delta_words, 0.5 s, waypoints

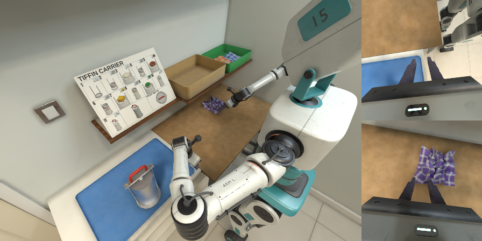R 274 839 1011, -42 81 42, 71 0 71, 43. L 29 784 483, 22 95 22, 71 0 -71, 39. Base. Camera 900, -3 69 73, 100 5 0

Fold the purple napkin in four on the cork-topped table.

R right 66 down 10 away 92 tipnear 1 tipleft 1 close 8 L right 0
